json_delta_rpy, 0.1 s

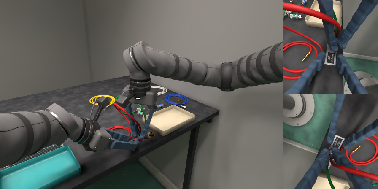R 477 -233 50, 0 -1 -100, 98 19 0, 6. L 499 -202 25, -31 -75 -59, -92 38 0, 27. Camera 234 183 396, 46 -80 -39, -86 -50 1

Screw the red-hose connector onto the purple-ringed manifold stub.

{"right": {"position": {"x": 1.9, "y": -0.7, "z": 0.0}, "rotation": {"roll": 0.1, "pitch": 0.1, "yaw": -12.0}, "grip": 0.00}, "left": {"grip": 0.14}}
